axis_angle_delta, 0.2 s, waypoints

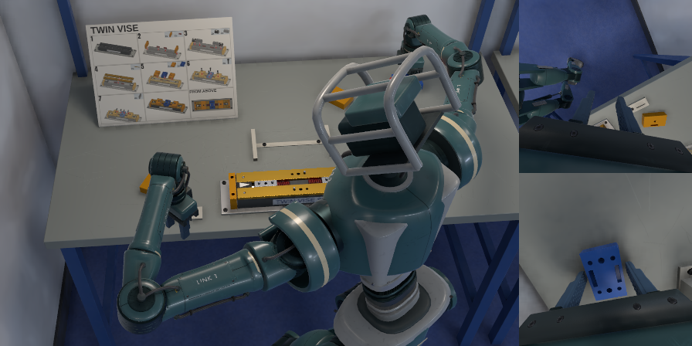R 480 -616 17, 0 -1 -100, -83 56 0, 70. L 332 330 179, 0 0 -100, 98 19 0, 39. Base. Camera -507 731 1409, 52 -40 -75, -61 -79 -1

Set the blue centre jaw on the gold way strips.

right position: 0.0 0.0 0.0; gripper: 4.5
base: 0.0 0.0 0.0
